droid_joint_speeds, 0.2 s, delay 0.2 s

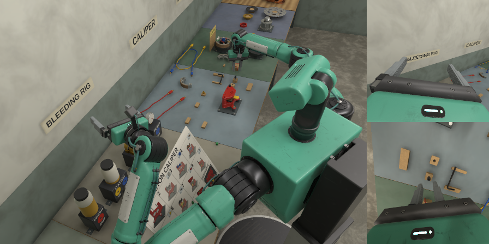R joints 87 39 -89 48 -91 88 -140, 764 -451 97, 0 0 -100, 53 85 0, 27. L joints 9 74 45 141 58 -77 -150, 444 438 499, 99 9 -7, 7 -97 -22, 110. Torso joints 630. Base. Camera -224 613 1099, 59 -39 -71, -60 -80 -6

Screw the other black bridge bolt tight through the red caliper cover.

[-0.06, -0.03, 0.00, -0.05, 0.00, -0.06, -0.03, 0.76, 0.00, 0.00, 0.00, 0.00, 0.00, 0.00, 0.00, 0.00, 0.000, 0.000, 0.000, 0.00]
